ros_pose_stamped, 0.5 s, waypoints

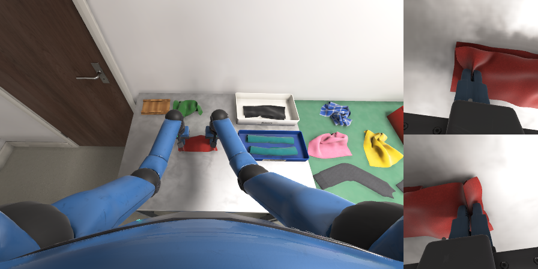R 549 -59 29, -1 8 -100, 0 -100 -8, 8. L 548 104 29, 0 -7 -100, 0 -100 7, 2. Base. Head 0 60. Camera 97 0 896, 50 0 -87, 0 -100 0
right_pose: {position: {x: 0.5485, y: -0.0589, z: 0.0286}, orientation: {x: -0.999, y: -0.003, z: 0.004, w: 0.040}}
right_gripper: {position: 0.0077}
left_pose: {position: {x: 0.5482, y: 0.1035, z: 0.0292}, orientation: {x: 0.999, y: 0.002, z: -0.002, w: 0.034}}
left_gripper: {position: 0.0023}
base: {forward: 0.0000, left: 0.0000, turn_left: 0.000}
head: {pan: -0.001, tilt: 1.050}

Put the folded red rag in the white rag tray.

right_pose: {position: {x: 0.5494, y: -0.0588, z: 0.0185}, orientation: {x: -0.999, y: -0.003, z: 0.003, w: 0.040}}
right_gripper: {position: 0.0078}
left_pose: {position: {x: 0.5481, y: 0.1071, z: 0.0181}, orientation: {x: 1.000, y: 0.002, z: -0.002, w: 0.010}}
left_gripper: {position: 0.0203}
